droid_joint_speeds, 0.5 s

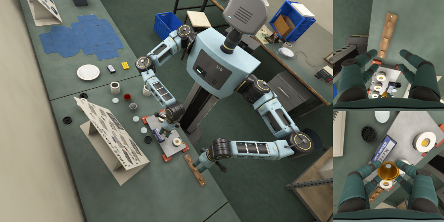R joints 66 11 -80 93 -113 96 58, 408 36 108, 0 0 -100, -93 -37 0, 29, tips 19 -23 131, 19 22 130, -19 22 131, -19 -22 131. L joints 93 70 -102 117 -93 82 47, 419 286 152, 0 0 -100, 100 1 0, 46, tips 19 31 131, 19 -31 131, -19 -32 131, -19 31 131. Torso joints 730. Base. Camera 798 191 944, -49 -25 -84, -69 70 19

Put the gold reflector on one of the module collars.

[0.04, -0.44, -0.10, -0.38, 0.00, -0.07, -0.28, 0.87, 0.000, 0.000, 0.000, 0.000, 0.000, 0.000, 0.000, 0.000, 0.000, 0.000, 0.000, 0.000, 0.00, -0.01, 0.00, 0.00, 0.00, 0.00, 0.01, 0.59, 0.000, 0.000, 0.000, 0.000, 0.000, 0.000, 0.000, 0.000, 0.000, 0.000, 0.000, 0.000, 0.000, 0.000, 0.000, 0.000]
